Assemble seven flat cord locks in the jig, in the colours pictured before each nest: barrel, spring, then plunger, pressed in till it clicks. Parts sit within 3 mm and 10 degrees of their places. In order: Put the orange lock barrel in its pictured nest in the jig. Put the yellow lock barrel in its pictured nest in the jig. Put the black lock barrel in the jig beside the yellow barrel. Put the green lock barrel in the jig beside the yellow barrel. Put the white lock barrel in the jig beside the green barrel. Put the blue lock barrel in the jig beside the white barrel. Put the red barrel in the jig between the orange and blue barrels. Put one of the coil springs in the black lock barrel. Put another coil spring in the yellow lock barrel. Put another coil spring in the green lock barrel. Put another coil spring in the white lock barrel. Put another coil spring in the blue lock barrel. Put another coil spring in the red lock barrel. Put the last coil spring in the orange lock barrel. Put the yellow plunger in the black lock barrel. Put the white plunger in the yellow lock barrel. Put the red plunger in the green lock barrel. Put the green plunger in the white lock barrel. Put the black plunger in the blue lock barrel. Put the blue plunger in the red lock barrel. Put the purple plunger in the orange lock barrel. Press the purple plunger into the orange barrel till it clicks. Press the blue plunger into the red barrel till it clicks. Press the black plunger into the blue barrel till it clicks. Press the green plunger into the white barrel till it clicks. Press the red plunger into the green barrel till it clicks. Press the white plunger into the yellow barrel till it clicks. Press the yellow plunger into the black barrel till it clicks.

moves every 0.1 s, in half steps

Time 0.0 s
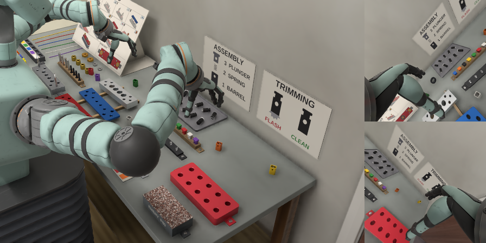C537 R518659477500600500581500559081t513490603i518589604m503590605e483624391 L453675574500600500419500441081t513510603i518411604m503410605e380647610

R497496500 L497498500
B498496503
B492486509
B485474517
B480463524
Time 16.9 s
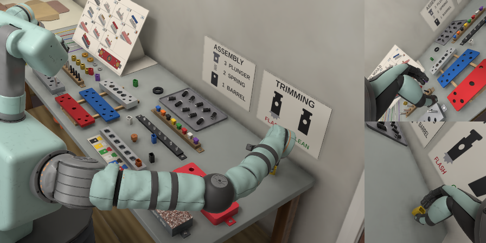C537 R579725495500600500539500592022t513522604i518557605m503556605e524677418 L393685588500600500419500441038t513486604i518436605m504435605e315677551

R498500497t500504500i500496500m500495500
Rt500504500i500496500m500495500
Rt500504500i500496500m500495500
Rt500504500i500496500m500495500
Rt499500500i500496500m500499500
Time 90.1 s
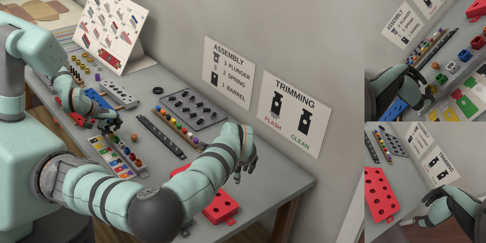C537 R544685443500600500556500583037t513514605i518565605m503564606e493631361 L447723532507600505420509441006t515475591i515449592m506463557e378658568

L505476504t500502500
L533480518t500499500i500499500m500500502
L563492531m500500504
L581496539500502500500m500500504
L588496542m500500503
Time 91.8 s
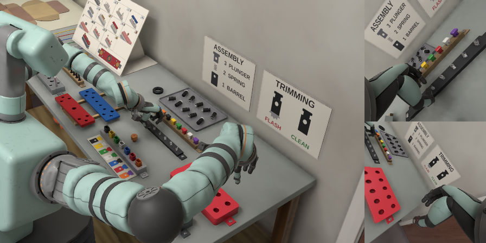C537 R544685443500600500556500583037t513514605i518565605m503564606e493631361 L482727547506600505419508441006t515474591i515447592m506464562e396662563

hold
L500504497
L502512496500500497500
L500512497
L499510498
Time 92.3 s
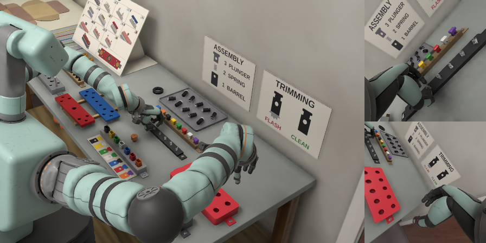C537 R544685443500600500556500583037t513514605i518565605m503564606e493632361 L482730547507600505419509441006t515474591i515447592m506464562e396664563

L497506500
L497502500
hold
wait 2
Lt500496500i501505500
hold
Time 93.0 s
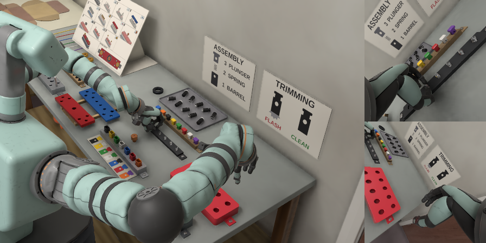C537 R544685443500600500556500583037t513514605i518565605m503564606e493632361 L482731547507600505419509441003t515473591i515449592m506464562e396665563

Lt500496500i500505500
Lt500497500i500506500
Lt500501500
Lt500501499i500502498
Lt501498498i501503497m500500498
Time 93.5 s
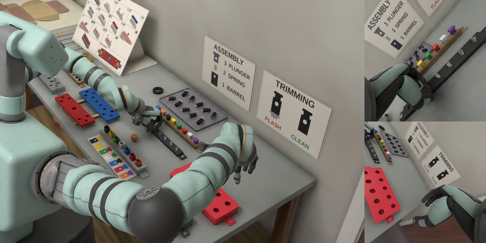C537 R544685443500600500556500583037t513514605i518565605m503564606e493632361 L482731547507600505419509441000t515472590i516454592m506464562e396665563

Lm500500497
L497496500t501495499i501503499
L497490500m500500497
L497484500t500496499m500500497
L497480500i500504498
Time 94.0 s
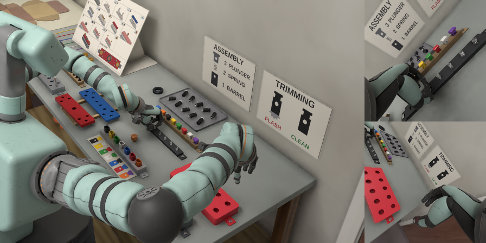C537 R544685443500600500556500583037t513514605i518565605m503564606e493631361 L482729547507600505419509442000t515470590i516454592m506463557e396665563

L494470495m500500497
L484458489
L467456479
L448462464e479468505
L434474454e478470507
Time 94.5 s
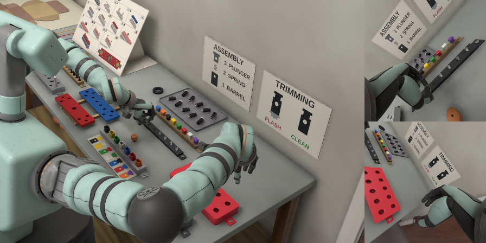C537 R544685443500600500556500583037t513514605i518565605m503564606e493631361 L474720541508600506419510442000t515470590i516454592m506464555e392658565

L425486449498500501500
L428496449
L436498453
L443500460
L452500468
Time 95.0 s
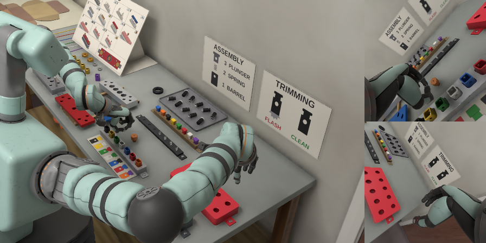C537 R544685443500600500556500583037t513514605i518565605m503564606e493632361 L457719528508600505419509442000t515470590i516454592m506464555e387655566

L462502476
L473506480
L483506487
L491504494
L496502498
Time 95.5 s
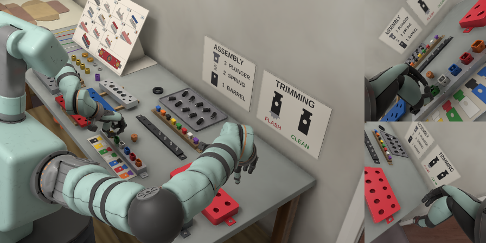C537 R544685443500600500556500583037t513514605i518565605m503564606e493632361 L452721525507600505419509441000t515470590i516454592m506464555e387656566

L497500500
hold
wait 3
L497502500501498502500
L497506500
L498506501
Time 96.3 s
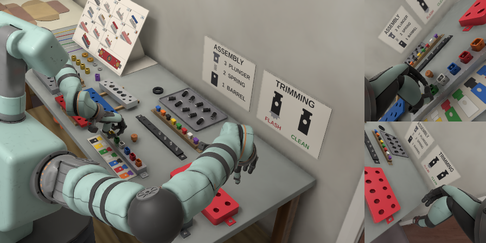C537 R544685443500600500556500583037t513514605i518565605m503564606e493632361 L452722525506600505420508441000t515470590i516454592m506464555e388657566

L498506501
L497504500
hold
hold
L497498500
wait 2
L497498500t500497499i500503499m500499499
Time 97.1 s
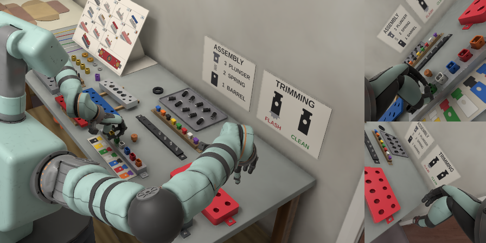C537 R544685443500600500556500583037t513514605i518565605m503564606e493632361 L452724525506600505420508441000t515470590i516454592m506464555e388658566

Lt500499500i500501500m500499500
L497498500t500501500i500499500m500501500
Lt500502500m500501501
Lt500502500i500498500
Lt500503500i499497500
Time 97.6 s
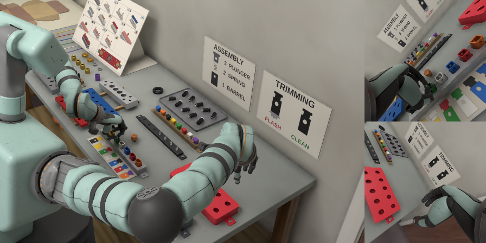C537 R544685443500600500556500583037t513514605i518565605m503564606e493632361 L452724525506600505420508441001t514472591i515453592m506464555e388658566

Lt500504501i499496500
L497496500t500504500
L498486501
L505478504
L531482515t500499500i500498500m500500503
